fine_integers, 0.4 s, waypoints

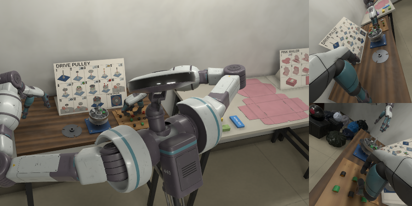R 609 -280 48, 2 2 -100, 35 94 2, 8, tips 25 38 133, 26 79 135, 9 54 93. L 784 217 152, 0 0 -100, -23 97 0, 119, tips 22 14 152, 30 -129 154, 5 -130 155. Camera -622 760 1326, 58 -57 -59, -62 -77 13
60866,-27952,4819,5505,30779,348,807,2453,3804,13276,2642,7865,13495,862,5437,9270,78371,21679,15201,3668,-31187,-73,11900,2186,1387,15165,3035,-12948,15367,526,-13015,15477

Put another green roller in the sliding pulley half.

59919,-27373,1967,5587,30859,347,821,2464,3744,13294,2642,7865,13489,863,5413,9322,78353,21693,15207,3666,-31183,-61,11859,2182,1409,15176,3028,-12908,15372,527,-13003,15474
